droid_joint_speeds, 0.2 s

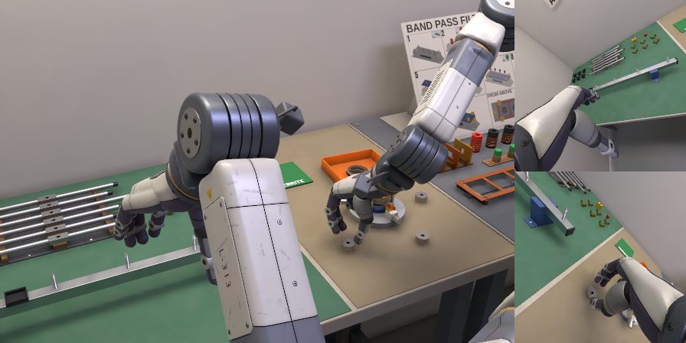R joints 110 6 -117 112 -116 74 -62, 480 42 38, 0 0 -100, 100 -9 0, 29, tips 15 25 125, 24 68 125, 6 68 125, -10 40 66, -22 39 60. L joints 23 79 16 115 81 -97 22, 438 446 241, 0 0 -100, -100 0 0, 96, tips 15 12 123, 21 -106 124, 4 -106 125, -13 -107 122, -28 -104 102. Torso joints 628. Base. Camera -7 771 665, 61 -62 -50, -72 -70 -1

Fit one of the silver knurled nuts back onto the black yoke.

[-0.06, -0.04, -0.04, 0.00, -0.07, 0.00, 0.07, 0.70, 0.000, 0.000, 0.000, 0.000, 0.000, 0.000, 0.000, 0.000, 0.000, 0.000, 0.000, 0.000, 0.000, 0.000, 0.000, 0.00, -0.01, 0.01, 0.00, 0.00, -0.01, 0.00, 0.00, 0.000, 0.000, 0.000, 0.000, 0.000, 0.000, 0.000, 0.000, 0.000, 0.000, 0.000, 0.000, 0.000, 0.000, 0.000, 0.000, 0.000, 0.000, 0.00]
